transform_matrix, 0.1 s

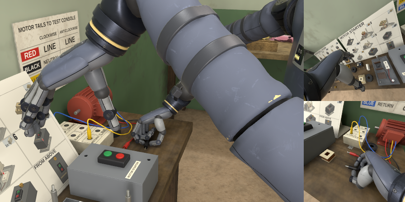R 489 -142 777, 9 49 -87, 98 -18 0, 4, tips 18 33 106, 18 61 108, 6 43 74, -10 40 66, -21 39 60. L 577 261 1067, 0 0 -100, -100 0 0, 96, tips 15 12 123, 21 -106 124, 4 -106 125, -13 -107 122, -28 -104 102. Base. Camera 451 659 1275, 3 -92 -39, -100 -3 1
right matrix: 0.156 0.983 0.093 0.489 0.852 -0.181 0.490 -0.142 0.499 0.003 -0.867 0.777; gripper: 0.004; thumb: 0.018 0.033 0.106; index: 0.018 0.061 0.108; middle: 0.006 0.043 0.074; ring: -0.010 0.040 0.066; little: -0.021 0.039 0.060
left matrix: 0.000 -1.000 0.000 0.577 -1.000 0.000 0.000 0.261 0.000 0.000 -1.000 1.067; gripper: 0.096; thumb: 0.015 0.012 0.123; index: 0.021 -0.106 0.124; middle: 0.004 -0.106 0.125; ring: -0.013 -0.107 0.122; little: -0.028 -0.104 0.102
base: 0.000 0.000 0.000

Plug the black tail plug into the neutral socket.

right matrix: 0.156 0.983 0.092 0.489 0.853 -0.181 0.490 -0.142 0.498 0.002 -0.867 0.776; gripper: 0.002; thumb: 0.018 0.036 0.106; index: 0.018 0.057 0.108; middle: 0.006 0.043 0.075; ring: -0.010 0.040 0.065
left matrix: 0.000 -1.000 0.000 0.578 -1.000 0.000 0.000 0.261 0.000 0.000 -1.000 1.067
